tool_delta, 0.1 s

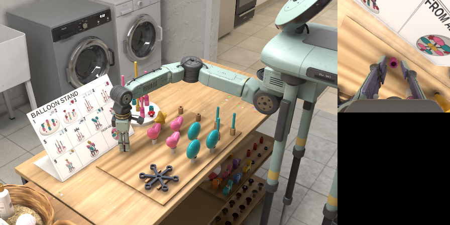R -192 1022 1345, 0 100 4, 4 -4 100, 36. Base. Camera 1068, 0 54 84, 100 1 0

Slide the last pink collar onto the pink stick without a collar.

R498499502497517511500
